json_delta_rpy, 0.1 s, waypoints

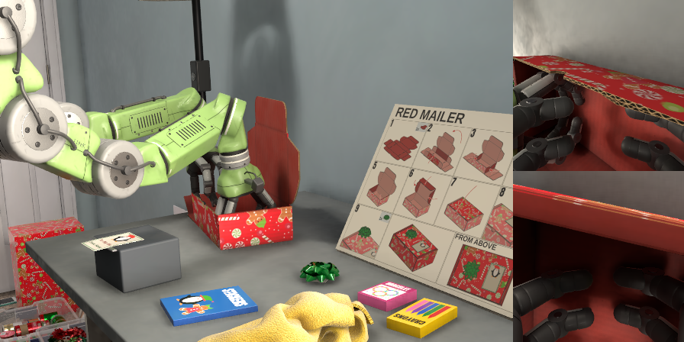R 589 -15 767, 18 4 -98, -98 0 -18, 16, tips 18 -12 131, 18 20 133, -18 21 135, -18 -12 130. L 560 85 820, -11 -64 -76, 12 75 -65, 40, tips 18 29 131, 18 -28 131, -18 -28 131, -18 28 131. Base. Camera -95 -1250 1169, 49 85 -19, 86 -50 -5

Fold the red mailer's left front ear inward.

{"right": {"position": {"x": -3.3, "y": -1.2, "z": -11.5}, "rotation": {"roll": 0.3, "pitch": 0.3, "yaw": -0.3}, "grip": 0.24, "thumb": {"thumb_x": 0.0, "thumb_y": 0.1, "thumb_z": 0.0}, "index": {"index_x": 0.0, "index_y": 14.0, "index_z": 7.0}, "middle": {"middle_x": 0.0, "middle_y": 4.0, "middle_z": 3.0}, "ring": {"ring_x": 0.0, "ring_y": 0.6, "ring_z": 0.1}}, "left": {"position": {"x": -2.7, "y": -0.6, "z": -0.8}, "rotation": {"roll": -0.2, "pitch": 0.2, "yaw": 0.6}, "grip": 0.31, "thumb": {"thumb_x": -0.7, "thumb_y": -0.6, "thumb_z": 0.0}, "index": {"index_x": 0.0, "index_y": -0.3, "index_z": 0.1}, "middle": {"middle_x": 0.0, "middle_y": 0.1, "middle_z": 0.0}, "ring": {"ring_x": 0.0, "ring_y": -0.3, "ring_z": -0.1}}, "base": {"forward": 0.2, "left": 0.0, "turn_left": 0.0}}
